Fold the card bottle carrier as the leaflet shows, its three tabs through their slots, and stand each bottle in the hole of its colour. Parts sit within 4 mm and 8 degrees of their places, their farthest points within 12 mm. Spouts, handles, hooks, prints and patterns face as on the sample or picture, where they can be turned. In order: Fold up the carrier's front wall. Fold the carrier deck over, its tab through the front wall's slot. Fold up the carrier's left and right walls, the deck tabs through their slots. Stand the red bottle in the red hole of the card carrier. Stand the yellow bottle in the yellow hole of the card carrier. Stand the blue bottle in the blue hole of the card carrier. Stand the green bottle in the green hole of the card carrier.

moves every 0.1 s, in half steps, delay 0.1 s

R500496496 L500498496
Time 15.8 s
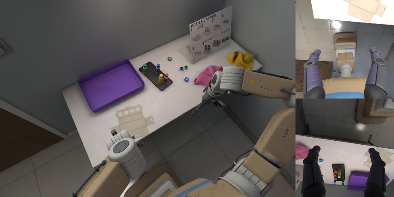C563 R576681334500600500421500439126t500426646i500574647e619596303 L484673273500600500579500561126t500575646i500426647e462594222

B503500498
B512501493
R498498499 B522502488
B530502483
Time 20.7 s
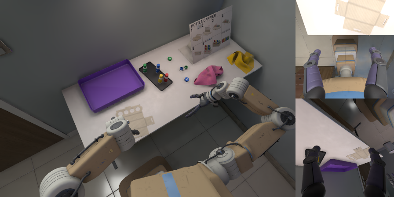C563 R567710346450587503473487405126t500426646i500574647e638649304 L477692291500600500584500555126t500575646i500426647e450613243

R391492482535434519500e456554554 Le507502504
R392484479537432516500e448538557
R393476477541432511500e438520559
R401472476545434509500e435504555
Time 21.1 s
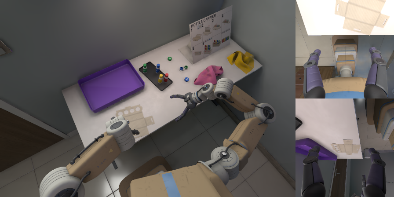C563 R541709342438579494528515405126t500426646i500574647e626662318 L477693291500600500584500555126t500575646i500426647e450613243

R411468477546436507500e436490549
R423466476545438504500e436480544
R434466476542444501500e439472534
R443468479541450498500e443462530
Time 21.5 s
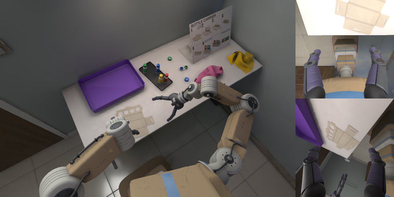C563 R522703338439579491566543438126t500426646i500574647e612657328 L477692291500600500584500555126t500575646i500426647e450613243

R454472484539456497500e449464522
R466476488533464496500e461466516
R474480489529470496500e466470510
R482484491522478495500e476476508
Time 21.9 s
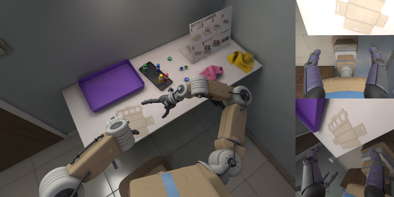C563 R514698335444582494580553471126t500426646i500574647e604651331 L477692291500600500584500555126t500575646i500426647e450613243

R487486494517484497500e480482504
R493490496510490498500e488490503
Re495498502
hold
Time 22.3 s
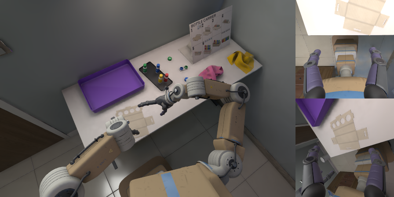C563 R511696335446584497584553489126t500426646i500574647e600647332 L477692291500600500584500555126t500575646i500426647e450613243

hold
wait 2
R498496495
R499494493
hold
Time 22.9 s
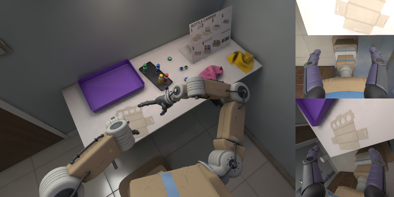C563 R511696334446584497584553489126t500426646i500574647e600647332 L477692291500600500584500555126t500575646i500426647e450613243

hold
hold
R488508501506498496500t500505500i500495500e483490503 L491506500505480489500t500491500i500510500
R475520506511496492500e463482507 L480514504511456478500t500488500i500512500
R454536513519492485500t500504500i500496500e429482512 L470522507513440469500t500489500i500511500
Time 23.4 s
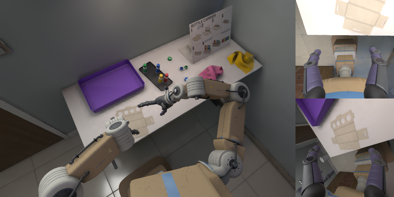C563 R510696334447585498584553490126t500427646i500572647e599646332 L477693292502600501580497559126t500572646i500429647e447614243

R439552519527488477500t500504500i500497500e403476512 L468526511512430461500t500492500i500511500
R432562525531486473500t500507502i500489503e377482506 L470528512509426455500t500494500i500511500
R430566526532484471500t500502500i500498500e366492497 L470528512503428453500t500495500i500511500
R428570525530482470500t500507502i500488502 L470530512499430448500t500494500i500511500
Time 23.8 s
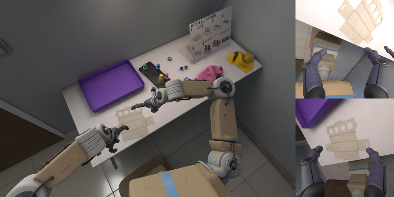C563 R497709340463592511593537508112t500435647i500563648e572641334 L470700295528594518531473591095t500558646i500446647e416631237

R425570526529482468500t500498499i500504498 L470530512494430444500t500493500i500511500
R429564523528484469500t500505501i500492501 L468530511490436444500t500492500i500511500
R436560522525486472500t500496498i500507498 L470530512484440441500t500492500i500511500
R452544516519490480500 L471530513482442438500t500492500i500512500
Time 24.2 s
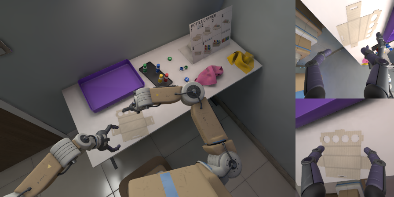C563 R481725346483595526596511525105t500438648i500559648e541645325 L464706299552579534472479594073t500549646i500459647e400651226

R471528508512492486500 L474528512481450439500t500492500i500512500
R488514503i500503499 L483518507488468461500t500492500i500512500
R497502501 Lt500489500i500513500
R504498500502500501500 Lt500488500i500506500
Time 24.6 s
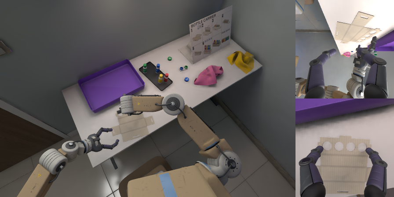C563 R475730349490594532595500530115t500434646i500566647e533648319 L459711301565563543442504582052t500540646i500471647e396663218

Lt500488500i500506500
Lt500487499
Lt500492498i500514496
L505496498t500495500i500501500
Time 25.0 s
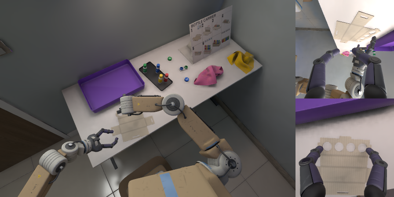C563 R475730349490594533595499530116t500434646i500566647e533648319 L459711302565562544442504581026t500523646i500480647e396664218

R504498500 L506494496t500493498i500510496
Lt500499501i500495501
R505498498 L503496499
Lt500502501
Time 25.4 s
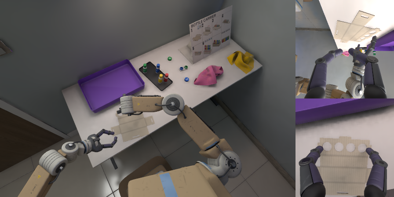C563 R476730349490594533595500530116t500434646i500566647e533648319 L460711301565562544442504581016t500518645i500486645e396663218

hold
R503508499
R503528499
R504536500
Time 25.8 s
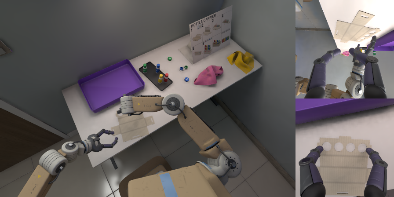C563 R476731349490594533595500530116t500434646i500566647e533648319 L460711301565562544442504581021t500520646i500481646e396663218

R504526500
R507510490502496501500
R516502472500490500500
R527500453499480502500
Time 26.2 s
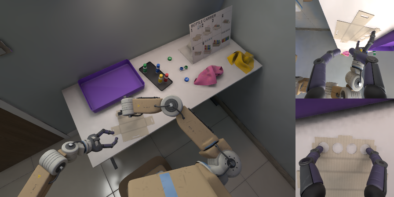C563 R476737348489594533595500532116t500433646i500566647e534651321 L460711301565562544442504581021t500520646i500481646e396663218

R536498440500472500500
R539498439498474499500
R532498449498480499500
R520496468498488499500
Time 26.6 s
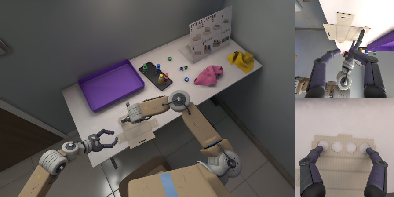C563 R482737337484594531588500547117t500433646i500566646e541649325 L460711301565562544442504581021t500520646i500481646e396663218

R508492488
R499484502
R496470507500500500500
R497468505
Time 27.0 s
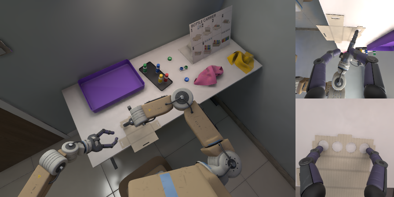C563 R484735334483594529586500551117t500433646i500566646e543647326 L460711301565562544442504581021t500520646i500481646e396663218

hold
R502494501
hold
hold
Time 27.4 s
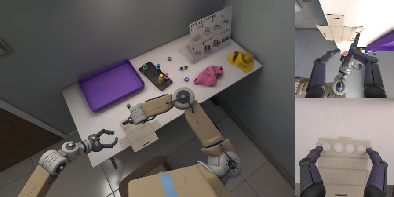C563 R483732335483594529586500551117t500433646i500566646e543646326 L460711301565562544442504581021t500520646i500481646e396663218

hold
R512492512501502507500t500508500i500494500 L502500501498498495500
R526488533500504518500t500514500i500487500 L501504503496494489500
R558478555496508536500i500488500 L502506505494490486500
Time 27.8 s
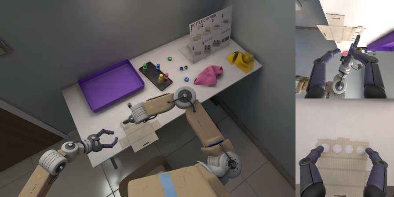C563 R485731338478593530586505550103t500441646i500560647e549646329 L460711302566561544441507580021t500520646i500481646e396665218

R588468565492514552500i500488500 L503506508491488482500
R611462550492514558500t500503500i500488500 L503510512488486474500
R625462526488514561500t500503500i500488500 L501516516484482463500
R627466495485512562500t500505500i500488500 L498520517482480460500
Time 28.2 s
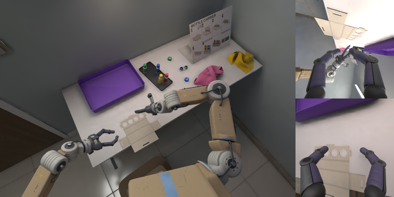C563 R507724349445579528581542540080t500448646i500545646e598653333 L460714305573551546436527572021t500520646i500481646e397672217

R623472471482510560500t500508500i500488500 L497520516482480460500
R619482447478508563500t500509500i500488500 L497520516482482460500
R605496427476504566500t500509500i500488500 L497518516480484459500
R580516410474502567500t500508500i500488500 L496520518478486458500
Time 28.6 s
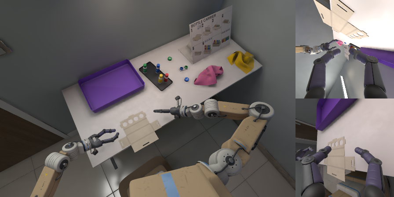C563 R531720338417551522555579525056t500459646i500532647e638661306 L460718309579535550440555557021t500520646i500481646e400682217

R550536402473498565500t500511500i500488500 L494520517480488459500
R514560404473496560500t500512500i500495500 L496520518480490459500
R482578404475494555500t500512500i500495500e417618578 L497520519478490458500
R449580417479492543500t500512500i500497500e402652554 L497514514483492467500
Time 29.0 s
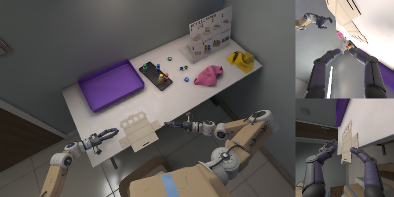C563 R535731319402515514517598508033t500472646i500522647e632672311 L459722314584518552457580542021t500520646i500481646e406690221

R430572430483492534500t500506498i500487496e406652519 L499510506489496477500
R433542459490496520500t500503500i500498500 L499504502493498483500
R450514484t500508498i500489497 L499502502493498488500
R472500498t500516494i500480491 L500502500
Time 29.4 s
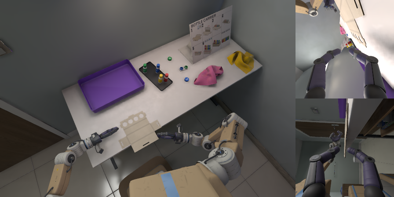C563 R522740310401500510500600500017t500481645i500514645e618693313 L459724315584510553468588535021t500520646i500481646e409693223

Rt500500501i500505501 L501500498499500497500
R499498497
R499498497t500491504i500516506
Rt500497501i500507502
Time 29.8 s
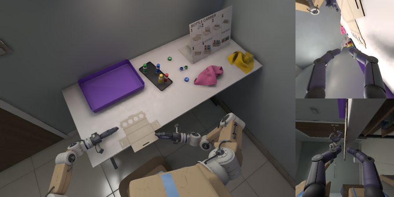C563 R521741310401500510500600500020t500481646i500517646e617694313 L459725315585509553469589534021t500520646i500481646e410693223

hold
Ri500499500 L499496497
R496496498i500499500
hold
R499498497
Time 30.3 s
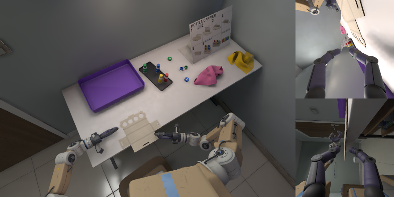C563 R520740310401500510500600500022t500480646i500519647e617693314 L459724315585509553469589534021t500520646i500481646e410693223

L499496497
hold
Rt500505500i500495500
hold
Rt500505500i500495500
Rt500505500i500495500
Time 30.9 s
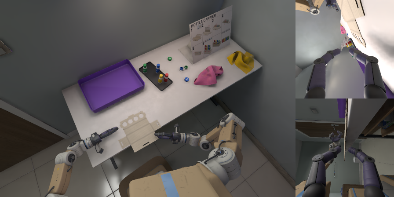C563 R520741310401500510500600500014t500485646i500515647e617694314 L458724315585509553469589534021t500520646i500481646e410693223

Rt500505500i500495500
Rt500505500i500495500
Rt500505500i500494500
Rt500505500i500494500
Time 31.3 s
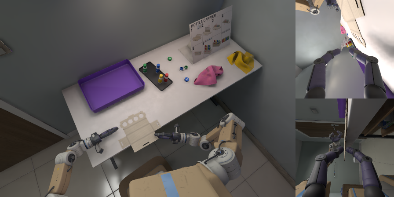C563 R520741310401500510500600500002t500491646i500510647e617694314 L459724315585509553469589534021t500520646i500481646e410693223

R501498498505500503500t500505498i500491496
R499500497513500509500t500516491i500475485
R499504497522500513500t500526482i500462471
R498506499530500517500t500529480i500459468
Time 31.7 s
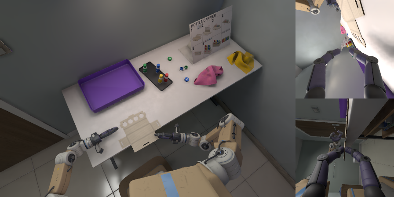C563 R520741310401495510496600507000t500494645i500506646e615697312 L459724315585509553469589534021t500520646i500481646e410693223

R498506499533500519500
R498506499535500519500e482550464
R498508499531500518500e487548458
R500506500524500514500e488540461
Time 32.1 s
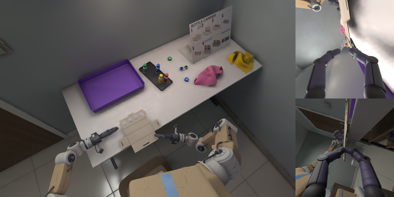C563 R520743310402480506483594531000t500495645i500506646e611708305 L458724315585509553469589534021t500520646i500481646e410693223

R498502499516500508500
R498500499507502504500
hold
hold
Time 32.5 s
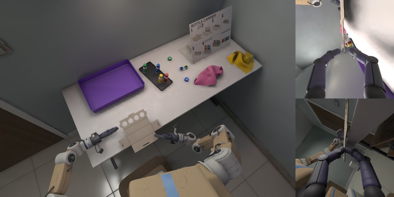C563 R520743311403474504478589540000t500495645i500506646e610711302 L459724315585509553469589534021t500520646i500481646e410693223

L520496510499498502500t500495500i500504500
L537496520498496504500
L538498518t500495500i500504500
L525498512500498500500t500495500i500504500
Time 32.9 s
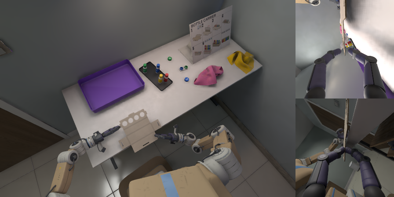C563 R520743311404474505478589540000t500495645i500506646e610711302 L462724318584511554467589533015t500516646i500484646e411694225

L513498506t500495500i500504500
Lt500495500i500504500
L501498498t500495500i500504500
L501498498502500501500t500495500i500504500
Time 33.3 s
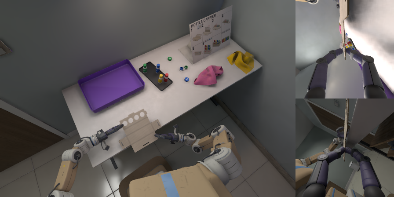C563 R520743311404474505478589540000t500495645i500506646e610711302 L466725320583511554467589533004t500509646i500489646e413695226

R501496498491496496500 L502496496509500509500t500496500i500504500
R501494498481494493500 L500492496519502516500t500499500i500501500
R499492497473496487500 L501492494529504523500t500489494i500517492
R502492496469498482500 L502492492533504527500t500478486i500533479
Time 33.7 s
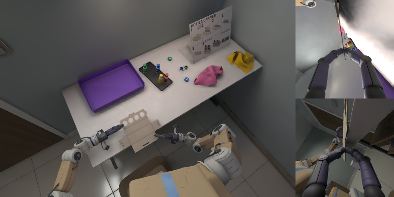C563 R520743311403477504480592533000t500495645i500506646e611709304 L466724320583512555462584539000t500507647i500490647e412694226

R502490496466498479500 L503492490536506531500t500470479i500542468
R502490496465498476500 L503494490535508533500t500472480i500541469
R502488496467500477500 L503496490533508532500t500472481
R501488498466500479500 L506496487532510534500
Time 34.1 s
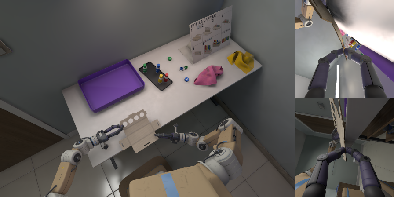C563 R520742311400495507496600506000t500495644i500506646e619696310 L467724319582517554447558562000t500504645i500492646e409691224

R501488498464498478500 L507498486532512534500
R498488499464498478500 L508500484533514532500
R497490501466498479500 L511502483534516530500
R497490501469498481500 L512500479535518528500e489476504
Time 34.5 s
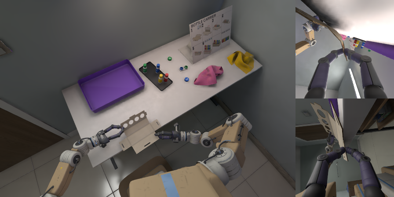C563 R521741311401511506510598483000t500495644i500507646e623688312 L468724317582523553442531576000t500504645i500492645e407688223

R497490501473500482500 L512496479536516527500
R496492500474500485500 L515492478539514526500
R496494500476500486500 L515492478540514524500
R496494500478500487500 L513494478540514524500
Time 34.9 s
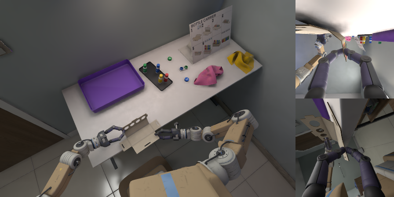C563 R521739311404526501524589461000t500495644i500507646e627679313 L470723312582526550450492586000t500504645i500492646e403684222

R496494500476500486500t500527483i500458467 L512494479540514524500
R496494503475500483500 L511498478540512524500
R496494503471500481500 L511500478540512524500
R496492505468500480500 L511500481540512524500
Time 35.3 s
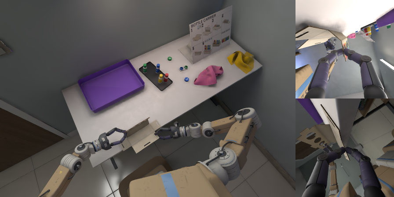C563 R520739311407537495533577446000t500495644i500507646e628674314 L473723308583525550462459583000t500504645i500492646e401683219

R496490505466500479500 L511502481541512525500
R496492505466502479500 L509504482540512522500
R495492506466502479500 L509506482540512522500
R495492506466500479500 L508506484541512525500
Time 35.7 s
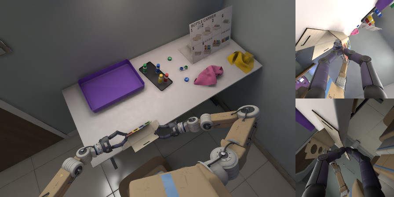C563 R520737312413548485543556429000t500495644i500507646e627671316 L475724305583524550478431569000t500504644i500492646e400682218

R495494506464500478500 L507508486541512525500
R494494508464500478500 L506510487541512525500t500473482i500541468
R494494508464500478500 L506512487540512527500
R494496508466502479500 L505512489539510526500
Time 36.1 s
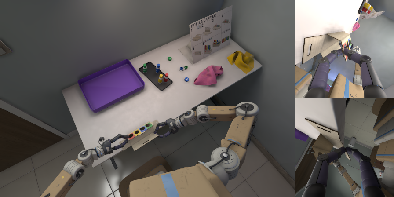C563 R519736313420554473549533419000t500495644i500507647e624670319 L476725302583523550496412548000t500504644i500492646e400682218

R495496506470502483500e465496525 L504512493540510524500
R496498505476500486500 L503514495538512523500
R496500505479500488500t500526483i500457465 L500512496532510520500
R496500503485502490500 L499508497525506517500
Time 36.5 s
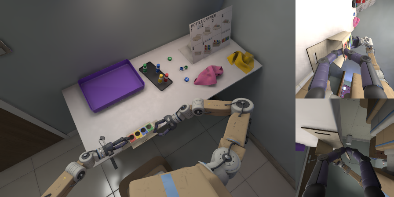C563 R519735314428557461552507415000t500495644i500507647e617669324 L477728301583524550517403517000t500504644i500492646e401682218

R497500501492502494500 L499504497514504512500
hold
L499500497500500500500
hold
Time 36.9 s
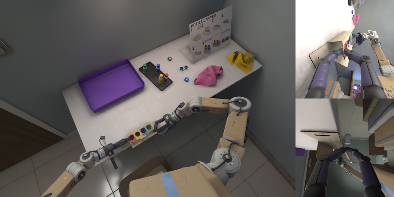C563 R518735314430558458552501414000t500495644i500507647e616669325 L477729301583524550524403508000t500504644i500492646e401682219

hold
R500502500496498498500
R497502501491496496500 L502498496
R496500503483498489500
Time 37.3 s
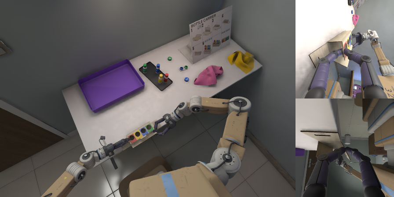C563 R518735314431558456553499415000t500495644i500507647e614669326 L477729301583524550523403508000t500504644i500492646e401682218

R496500505477500484500
R495500506475500483500
R496502505474500485500
R496502505476500486500 L499500497
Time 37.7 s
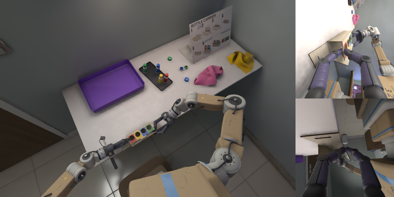C563 R518734315436557448552482417000t500495644i500507647e609669328 L478729300583524550523403508000t500504644i500492646e401682218

R496502503478500485500 Lt500474483i500542467
R497502501481500489500
R497502501487500491500
R499502502485500490500
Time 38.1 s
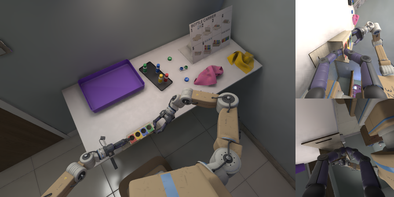C563 R517734316442553439550464421000t500495644i500507647e603670331 L478729300583524550523403508000t500504644i500492646e401682218

R499502502481500489500 L499500497
R497504501475500483500
R497504501473500482500
R500502500481502489500t500525485i500456464
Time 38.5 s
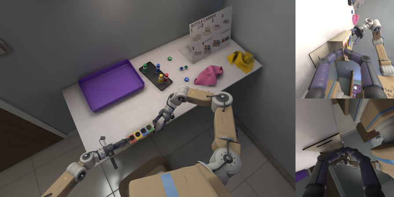C563 R517734317447549430545447429000t500495644i500507647e593671333 L478729300583524550523403508000t500504644i500492646e401682218

R501502498
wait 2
Rt500513493i500474485
Rt500500499i500499500
Rt500498500i500502500
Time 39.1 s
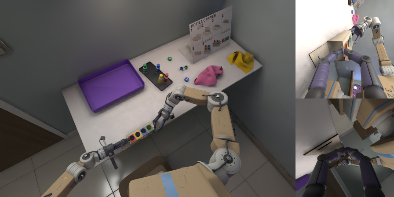C563 R517734317448547428543442431000t500495644i500508647e592671333 L478729300583524550523403508000t500504644i500492646e401682218

Rt500496500i500503499
Rt500494501i500505499
Rt500492501i500504499
Rt500493501
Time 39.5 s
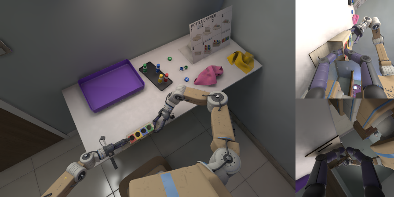C563 R517735317448547428543441431005t500491645i500512647e592671333 L478729300583524550523403508000t500504644i500492646e400682218

Rt500498501i500501500
R506494501502500501500
R520492510505500503500i500499500
R528484516515500510500
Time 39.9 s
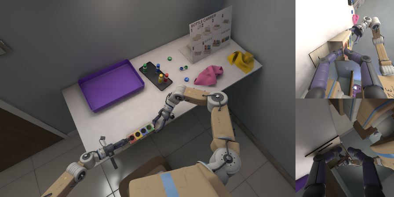C563 R517735317448547428543442431013t500485646i500515647e593671333 L478729300583524550523403508000t500504644i500492646e400682218

R527474518529500519500
R521462517541500525500
R511456514543498526500
R505464509532498520500
